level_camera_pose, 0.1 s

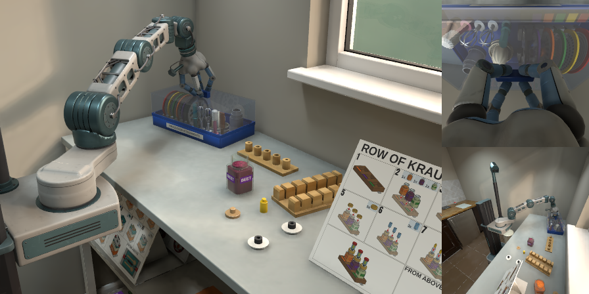R -82 543 1827, 23 94 24, -6 -24 97, 28, tips 0 -22 156, 22 0 156, 0 24 158, -25 0 158. Base. Camera 701, 0 39 92, 100 1 0
R480636707523594524494476597028t500500500i500500500m500500500r500500500 B500500500

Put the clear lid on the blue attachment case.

R480636707524594525494476597013t500500501i499500500m500499500r500500499
